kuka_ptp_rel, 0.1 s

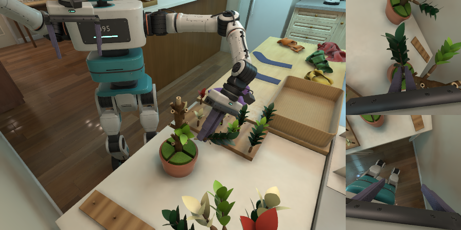R joints 129 20 -88 105 -45 104 -112, 285 -75 428, -9 -17 -98, 36 -92 13, 128. L joints 102 66 -116 79 131 -56 14, 558 347 202, 29 -52 -81, 20 -79 58, 11. Torso joints 373. Base. Camera 999 203 694, -76 7 -65, 11 99 -2

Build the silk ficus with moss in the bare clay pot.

L: PTP_REL {A1 -0.53, A2 -1.01, A3 0.25, A4 -0.56, A5 0.44, A6 -0.06, A7 0.63}
L: GRIP(0.4)
